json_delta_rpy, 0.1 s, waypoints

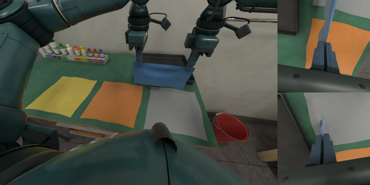R 455 -116 180, 0 0 -100, -100 -1 0, 2. L 451 83 179, -2 -1 -100, -100 0 2, 2. Base. Head 12 49. Camera 106 15 389, 65 13 -75, 20 -98 0

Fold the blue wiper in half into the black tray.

{"right": {"position": {"x": -0.3, "y": 0.4, "z": 0.8}, "rotation": {"roll": -0.2, "pitch": 0.4, "yaw": -0.4}, "grip": 0.01}, "left": {"position": {"x": -0.7, "y": 0.7, "z": 0.4}}, "base": {"forward": 0.4, "left": -6.0, "turn_left": 0.0}, "head": {"pan": 0.1, "tilt": 0.0}}
